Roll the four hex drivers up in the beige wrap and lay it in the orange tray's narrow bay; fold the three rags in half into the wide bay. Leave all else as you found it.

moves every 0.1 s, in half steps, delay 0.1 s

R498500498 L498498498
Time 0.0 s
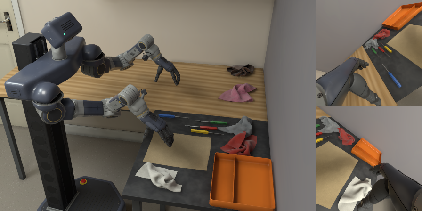C532 R497733553500600500596500472096t515488623i521606624m504606625r487607622l472604602e440729608 L508730674500600500404500529096t515512623i521394624m504394625r487393622l472396602e446726731

B504500500
B514500500
R500500498 L500500498 B527500500
B538500500
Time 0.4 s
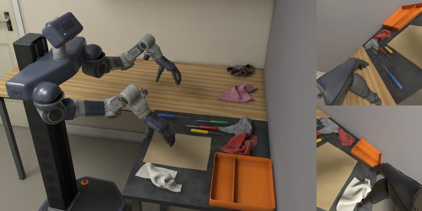C532 R500733552500600500596500472096t515488623i521606624m504606625r487607622l472604602e443729607 L511729673500600500404500529096t515512623i521394624m504394625r487393622l472396602e449726730

B546500499
B548500499
B545500500
B539500500
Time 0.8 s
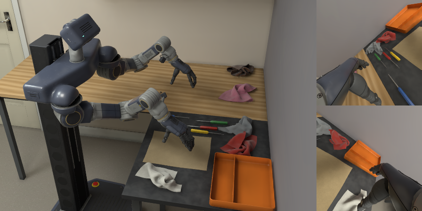C532 R521734546499600500596501471096t515488623i521606624m504606625r487607622l472604602e461729602 L532731666499600500404499529096t515512623i521394624m504394625r487393622l472396602e467726725

B529500500
B515500500
hold
hold
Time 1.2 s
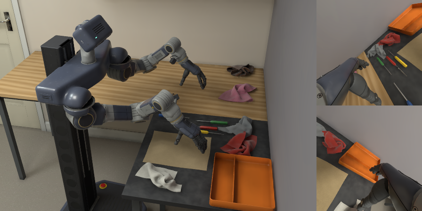C532 R531734543499600500596501471096t515488623i521606624m504606625r487607622l472604602e473729598 L542730664499600500404499529096t515512623i521394624m504394625r487393622l472396602e479726721

hold
hold
hold
L500500498
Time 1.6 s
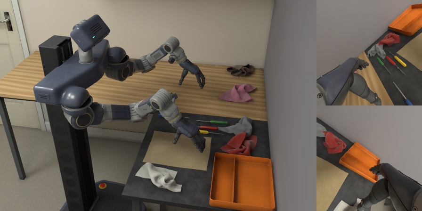C532 R529733543500600500596500471096t515488623i521606624m504606625r487607622l472604602e473729598 L541730664500600500404500529096t515512623i521394624m504394625r487393622l472396602e479726721

hold
hold
R488502493500496500500 L509506493500512500500t500492501i500508501m500508500r500508500l500506503
R483506489500490500500 L523516486500524498500t500489501i500512501m500512500r500512500l500509505
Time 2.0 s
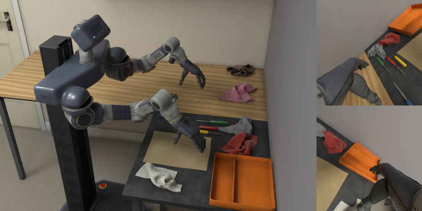C532 R529733543500600500596500472096t515488623i521606624m504606625r487607622l472604602e473729598 L541730664500600500405500530096t515512623i521395624m504394625r487394622l472396602e479726721

R479508486500488500500 L527520484500526498500t500487501i500513500m500512500r500512500
R477506486500488500500 L525520484502526498500t500488500i500511500m500512500r500512500l501506503
R477506486500488500500 L523518486502528498500t500488500i500512500m500512500r500512500l501509503
R479506486500490500500 L525518486500528498500t500488500i500513500m500512500r500512500l500511502
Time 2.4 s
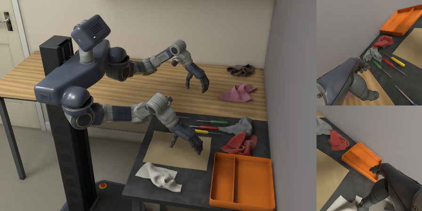C532 R525735540500600500598500481096t515488623i521606624m504606625r487607622l472604602e474730597 L548735661500600501413500549069t515495624i521412625m504411625r488410622l472406607e481729719

R479506488502490500500 L525518484500526498500t500488500i500512500m500512500r500512500l500513501
R479506488502488500500 L525518484500526498500t500490500i500505500m500507500r500506500
R479506486500488500500e506492494 L525518486500528498500t500498500i500504500m500505500r500505500l500502499
R477506486500490500500e506486500 L525518486500526498500t500498500m500504500r500504500l500503500
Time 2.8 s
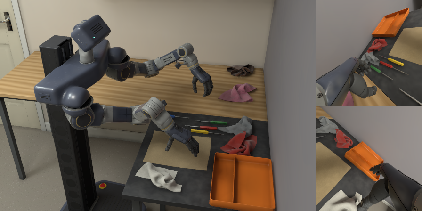C532 R521737538500600500599500489096t515488623i521606624m504606625r487607622l472604602e475731594 L554739658501600501425501566043t515482624i521424625m504424625r488423622l473421609e485732716

R477504488500488500500e508486497 L523518486500526498500t500498500m500501500r500503500l500503500
R479506486500488500500e508486497 L525518486500528498500t501487498i500507499m500503499
R479506486500490500500e508482495 L525518484500526498500t500497500i500502500m500501500
R479506486500490500500e508484495 L525518484502526496500t500502500i500499500
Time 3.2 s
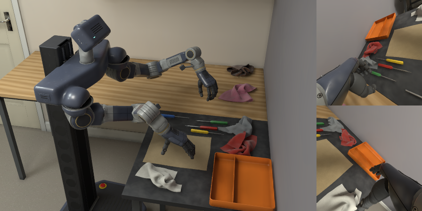C532 R517738535500600500600500498096t515488623i521606624m504606625r487607622l472604602e477728594 L560744655502600500440501580032t516475624i521430625m504427625r488426622l473424609e489732712

R477506486500488500500e508488495 L525518486502528496500
R477506486500488500500e508486495 L525518486500526498500
R479506488500488500500e509486493 L523518486500526498500
R479506488500490500500e509486491 L523518486500526498500
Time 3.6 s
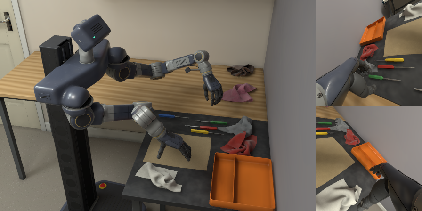C532 R512740532500600500600500507096t515488623i521606624m504606625r487607622l472604602e478724593 L566748652504600500458501591038t515480624i521427625m504427625r488426622l473424609e494731708

R479506486500490500500e511482489 L525518486502526498500
R479506486500488500500e511484487 L525518486502528498500
R479506486502488500500e513482487 L525518486500528498500
R477506486500488500500e511482485 L525518484500526498500
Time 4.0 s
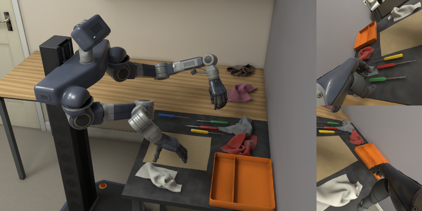C532 R508741530500600500599500515096t515488623i521606624m504606625r487607622l472604602e481721591 L572753649505600500478501598038t515480624i521427625m504427625r488426622l473424609e500729702

R477506488500488500500e509490483 L525518486500526498500
R479506488500490500500e509490483 L525516486502526498500
R479506486500490500500e511478487 L525518486502526498500
R479506486500488500500e511468487 L525518486502528498500
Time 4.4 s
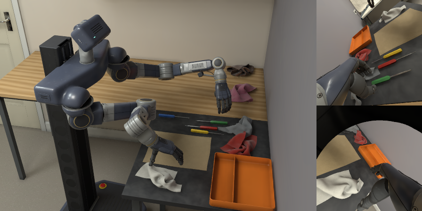C532 R504743527500600500597500524096t515488623i521606624m504606625r487607622l472604602e483718587 L579757646506600500498501600038t515480624i521427625m504427625r488426622l473424609e507726695

R477506486500488500500e511466489 L525518486500528498500
R479506488500490500500e509470489 L521516486500524498500
R486504493e505482492 L513508491500514498500
R494500498 L502500496
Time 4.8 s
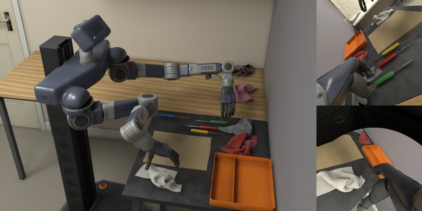C532 R500744525501600500595499531096t515488623i521606624m504606625r487607622l472604602e485711584 L584761643506600498516501599038t515480624i521427625m504427625r488426622l473424609e514720683

hold
hold
hold
R498500498
R496500496 L496498498
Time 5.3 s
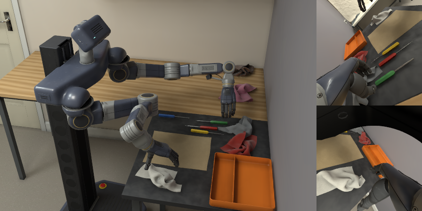C532 R500744525500600500595500531096t515488623i521606624m504606625r487607622l472604602e485710584 L585761643507600498518500598038t515480624i521427625m504427625r488426622l473424609e515719682

L494496498
hold
hold
hold
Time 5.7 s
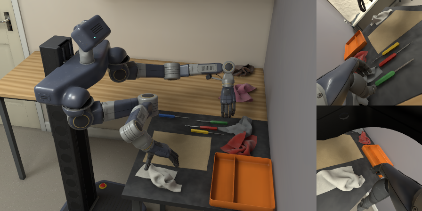C532 R500744524500600500595500531096t515488623i521606624m504606625r487607622l472604602e486710584 L584761643507600498518500598038t515480624i521427625m504427625r488426622l473424609e515719682

L498510500t500498500i500501500m500501500r500503500l500503500
L498520502t501487498i500506499m500504499
L498524502502500500500t500497500i500501500m500501500
L498522500t501487497i500507499m500504499
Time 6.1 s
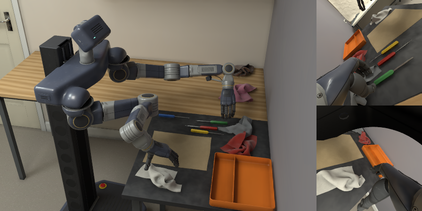C532 R500744524500600500595500531096t515488623i521606624m504606625r487607622l472604602e485710584 L584764643507600499518500598028t516473623i521430625m504429625r488429622l473426609e515720682

L496522500t499504501i500499501m500500501
L496522502t499505501
L498520500
L498518498i500499500
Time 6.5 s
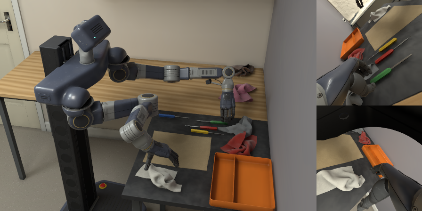C532 R500744524500600500595500531096t515488623i521606624m504606625r487607622l472604602e485710584 L584770643507600499518500598030t515475624i521430626m504430626r488429622l473427609e515722681

L496518500
L496518500
L496516500
L496514498
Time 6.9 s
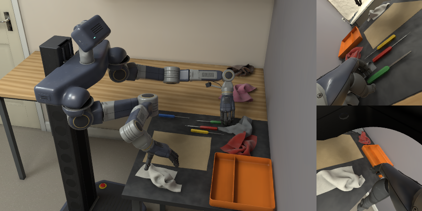C532 R500744524500600500595500531096t515488623i521606624m504606625r487607622l472604602e485710584 L585774643507600499518500598032t515476624i521430625m504430626r488429622l473427609e514724680

hold
hold
hold
hold
L498498500t500496500i500505500m500505499r500504500l500504500
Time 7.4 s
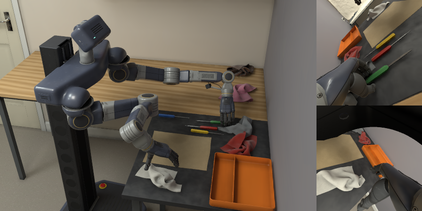C532 R500744524500600500595500531096t515488623i521606624m504606625r487607622l472604602e485710584 L584776643507600499518500598032t515476624i521430625m504430626r488429622l473427609e514725680

Lt500495500m500506499r500505500l500505500
L496498498i500506500m500506500r500505500l500505500
Lt500496500i500506500m500505500r500505500l500505500
Lt500496500i500506500m500505500r500505500l500505500
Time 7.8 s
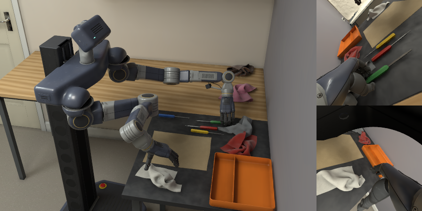C532 R500744524500600500595500531096t515488623i521606624m504606625r487607622l472604602e485710584 L585776643507600499518500598021t515472624i521436626m504436625r488434622l472432609e514725680

Lt500496500i500506500m500505500r500505500l500505500
Lt500499500i500502500m500505500r500505500l500505500
Li500502500m500501500r500507500l500507500
Lt501489497i500506498m500501499r500506500l500506500
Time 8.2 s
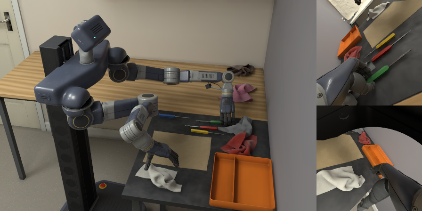C532 R500744524500600500595500531096t515488623i521606624m504606625r487607622l472604602e485710584 L585776643507600499518500598015t515470625i521440626m504440626r488440622l472438609e514725680

Lt502479493i499511496m500503498
Lt503474490i499514494m500506497
Li499515494m500507497
L496500498i499516494m500508497r500501500l500501500
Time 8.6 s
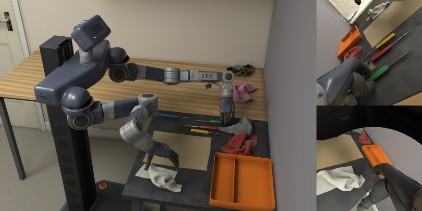C532 R500744524500600500595500531096t515488623i521606624m504606625r487607622l472604602e485710584 L585776643507600499518500598012t515467624i521440626m504440625r488446622l472444609e514725680

hold
hold
hold
L494490500
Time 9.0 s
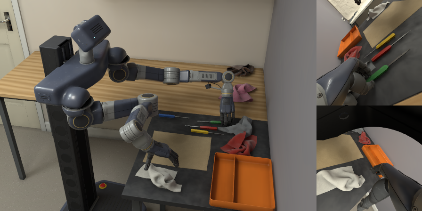C532 R500744524500600500595500531096t515488623i521606624m504606625r487607622l472604602e485710584 L584776643507600499518500598012t515467624i520440626m503440625r488447622l472445609e514725680

L492480499
L492476501
R496498500500498500500 L492474501e495488512
L490474501t502477492
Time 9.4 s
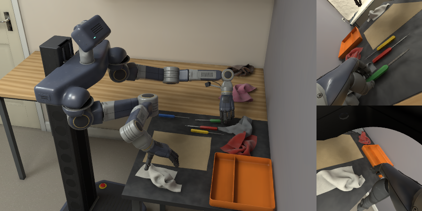C532 R500744524500600500595500531096t515488623i521606624m504606625r487607622l472604602e485710584 L584772643507600499518500598012t515467624i520440626m503440625r488447622l472445609e514725681

L492474501
L492476501
R498500498 L492476499
L494484500
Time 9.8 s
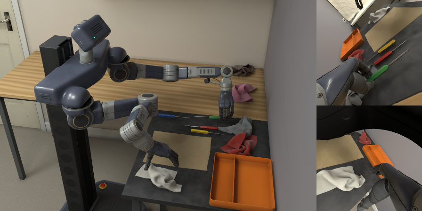C532 R500744524500600500595500532096t515488623i521606624m504606625r487607622l472604602e486710584 L582767644507600499518500598012t515467624i520440626m503440625r488447622l472445609e513723684

hold
hold
L472496494500486500500
L447492490500472500500
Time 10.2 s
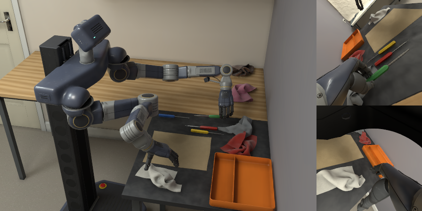C532 R500744524500600500595500532096t515488623i521606624m504606625r487607622l472604602e486710584 L582766644507600499516499599012t515467624i520440626m503440625r488447622l472445609e513723685

L435490489500466500500
L435490485498466502500
L435490483498466502500e451538542
L437492481498466502500t501477491m501508496e451532536
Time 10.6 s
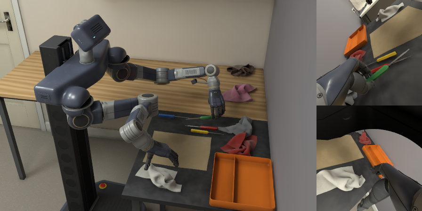C532 R499744524500600500595500532096t515488623i521606624m504606625r487607622l472604602e486710584 L568764641506600501491500600012t515467624i520440626m503440625r488447622l472445609e501734698

L437494481498466502500
L437494481500466502500
L437494481500466502500
L439496479500468502500
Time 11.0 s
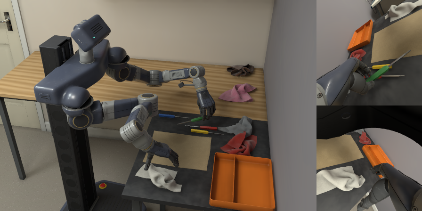C532 R500744524500600500595500532096t515488623i521606624m504606625r487607622l472604602e486710584 L555763637505600502465500594012t514467624i520440626m504440625r488447622l472445609e491742704

L440498477500468502500
L440496477500468502500
L442496477500468502500
L442498477500468500500e482516499
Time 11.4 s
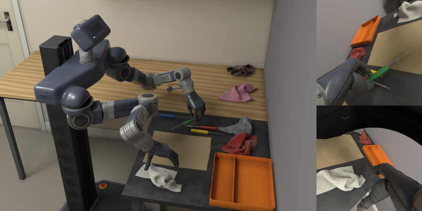C532 R500744524500600500595500532096t515488623i521606624m504606625r487607622l472604602e486710584 L542763633504600502443500582012t514467624i520440626m504440625r488447622l472445609e483748706

L444498478500468500500e486516495
L444500476500470502500e495516488
L440502471500468502500e504518480
L436504467500466500500e510518473
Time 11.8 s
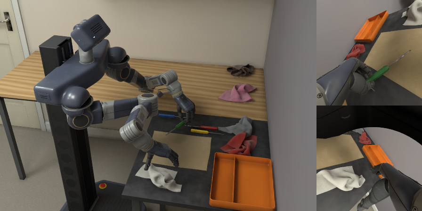C532 R500744524500600500595500532096t515488623i521606624m504606625r487607622l472604602e486710584 L529763628503600503425500566012t514467624i520440626m504440625r488447622l472445609e480752704

L435508463500464500500
L433512461500464502500
L437514463500466500500
L442516466500468500500
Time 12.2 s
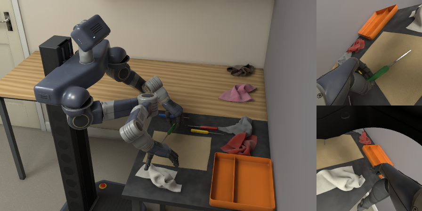C532 R500744524500600500595500532096t515488623i521606624m504606625r487607622l472604602e486710584 L515765620502600503410500544012t514467624i520440626m504440625r488447622l472445609e483756696

L454516472500474500500
L469516482500484500500
L485516491502492500500
L494514498
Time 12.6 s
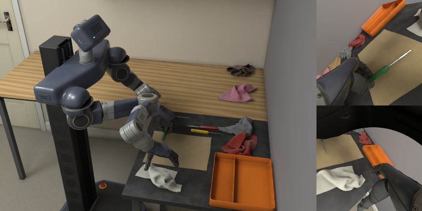C532 R500744524500600500595500532096t515488623i521606624m504606625r487607622l472604602e486710584 L507769615502600504404501528012t514467624i520440626m504440625r488447622l472445609e486760686

L496514500
L498512500
L498512500e495498512
L498512500
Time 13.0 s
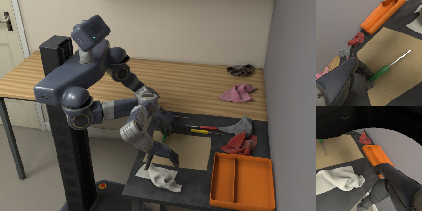C532 R500744524500600500595500532096t515488623i521606624m504606625r487607622l472604602e486710584 L506772614501600504404500528012t514467624i520440626m504440625r488447622l472445609e484761686

L498514500
L498514500
hold
hold
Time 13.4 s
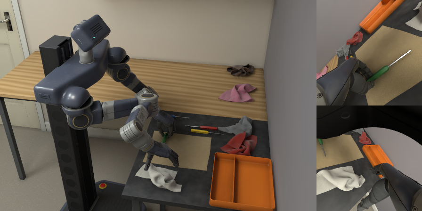C532 R500744524500600500595500532096t515488623i521606624m504606625r487607622l472604602e486710584 L506775615501600504404500528012t514467624i520440626m504440625r488447622l472445609e483761688

hold
L498500500t501486496i500510497m500505498
Lt500498500i500502500m500501500
L500500500t500501500i500499500m500499500r500499500l500499500
Lt500502500i500497500m500497500r500497500l500497500
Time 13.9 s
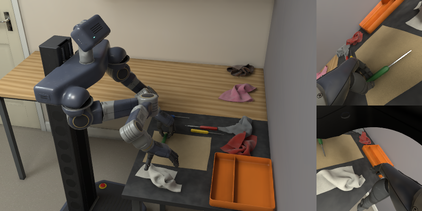C532 R500744524500600500595500532096t515488623i521606624m504606625r487607622l472604602e486710584 L506775615501600504404500528014t514469625i520439626m503440626r488447622l472445609e483761689

Lt500503499i500496499m500496499r500495500l500495500
Lt500505500i500494500m500494500r500491500l500491500
Lt501507500i500492500m500493500r500490500l500486500
Lr500490500
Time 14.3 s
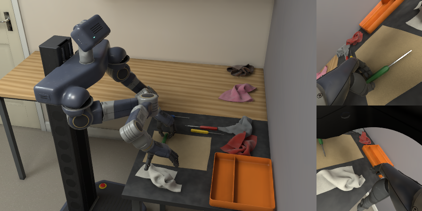C532 R500744524500600500595500532096t515488623i521606624m504606625r487607622l472604602e486710584 L507775615501600504404500528024t514473624i520434626m503434625r488439622l472437609e483761689

Li501497499r500492500l500493500
hold
hold
hold
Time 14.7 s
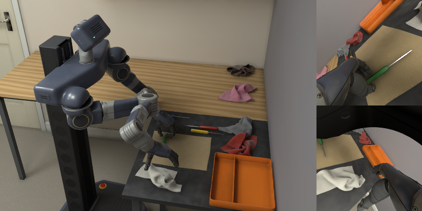C532 R500744524500600500595500532096t515488623i521606624m504606625r487607622l472604602e486710584 L507775615501600504404500528032t515477624i521429625m503430625r488429622l472427609e483761689

hold
hold
L498500502
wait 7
R498496500 L498496500
R498486500e500484500 L498486500e500486500
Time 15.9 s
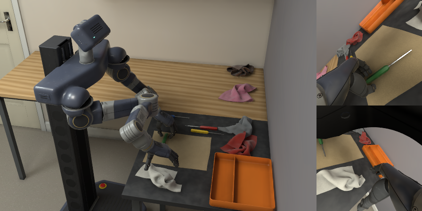C532 R500744524500600500595500532096t515488623i521606624m504606625r487607622l472604602e486710584 L507775615501600504404500528032t515477624i521429625m503430625r488429622l472427609e482761689

R498468500e500468500 L498468500e500468502
R498454500e500458500 L498454500e500458500
R496448500e500454498 L498448500e504456496
R496450500e500454498 L498448500e504458496
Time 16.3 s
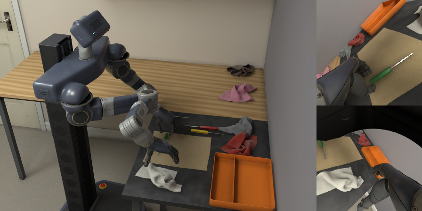C532 R500738524500600500595500532096t515488623i521606624m504606625r487607622l472604602e486704584 L507769615501600504404500528032t515477624i521429625m503430625r488429622l472427609e483755689

R498454500e500456498 L500452500e502458498
R498462500e500460500 L498462500e498458504
R498476500e500470502 L498478500e493464510
hold
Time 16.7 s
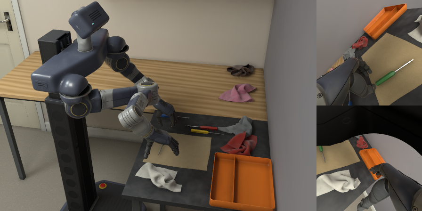C532 R500728524500600500595500532096t515488623i521606624m504606625r487607622l472604602e486694584 L507759615501600504404500528032t515477624i521429625m503430625r488429622l472427609e483746688

hold
hold
hold
hold
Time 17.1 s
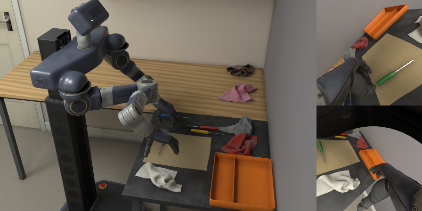C532 R500727524500600500595500532096t515488623i521606624m504606625r487607622l472604602e486692584 L507758615501600504404500528032t515477624i521429625m503430625r488429622l472427609e482744689

hold
R498498498500502500500
R498500494500506502500 L498498500
R497500492500510502500e500516498
R497500488500512502500e500526494
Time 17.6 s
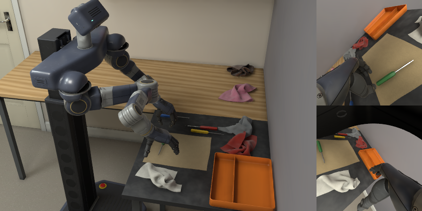C532 R500727524500600500595501530096t515488623i521606624m504606625r487607622l472604602e486692584 L507758615501600504404500528032t515477624i521429625m503430625r488429622l472427609e482744689

R497502484498516502500e498530494
R495502482498520502500e497534492
R496502480498522502500e497538490
R498500478498524502500e495546486
